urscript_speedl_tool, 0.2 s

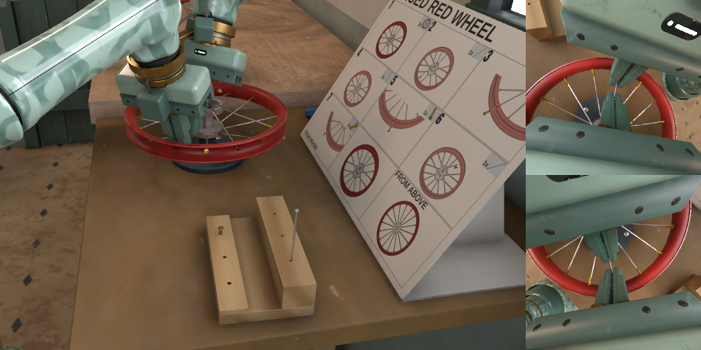R -106 331 666, 11 94 33, 95 0 -31, 3. L -95 327 701, -19 91 -36, -95 -9 28, 0. Base. Camera 406, 2 50 87, 100 -3 0

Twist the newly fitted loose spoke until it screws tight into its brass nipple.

speedl(in_tool([0.000, 0.000, 0.000, 0.00, 0.00, 0.00]), a=5) # right
rq_move(255) # right
speedl(in_tool([-0.001, -0.001, 0.000, 0.84, 0.02, 0.66]), a=5) # left
rq_move(254) # left
set_base([0.000, 0.000, 0.00])
